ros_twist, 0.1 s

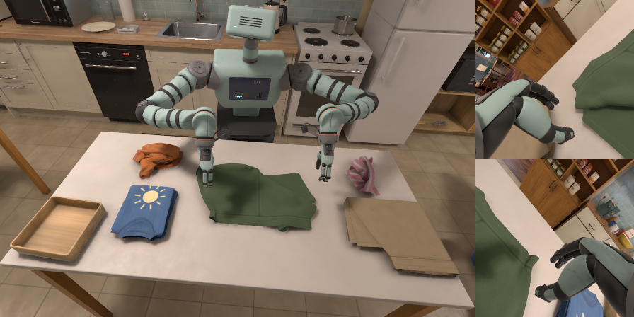R 587 -153 960, 0 -1 -100, 100 0 0, 44, tips 13 11 105, 18 68 105, 3 67 105. L 557 247 961, 0 0 -100, -100 0 0, 44, tips 13 -11 105, 17 -68 105, 3 -68 105. Base. Camera 1156 -77 1610, -72 3 -70, 1 100 2

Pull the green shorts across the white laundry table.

right_twist: {linear: {x: 0.000, y: 0.000, z: 0.000}, angular: {x: 0.00, y: 0.00, z: 0.00}}
right_gripper: {position: 0.044}
right_thumb: {thumb_x: 0.000, thumb_y: 0.000, thumb_z: 0.000}
right_index: {index_x: 0.000, index_y: 0.000, index_z: 0.000}
right_middle: {middle_x: 0.000, middle_y: 0.000, middle_z: 0.000}
left_twist: {linear: {x: 0.000, y: 0.000, z: 0.000}, angular: {x: 0.00, y: 0.00, z: 0.00}}
left_gripper: {position: 0.044}
left_thumb: {thumb_x: 0.000, thumb_y: 0.000, thumb_z: 0.000}
left_index: {index_x: 0.000, index_y: 0.000, index_z: 0.000}
left_middle: {middle_x: 0.000, middle_y: 0.000, middle_z: 0.000}
cmd_vel: {linear: {x: 0.052, y: 0.119}, angular: {z: -0.29}}
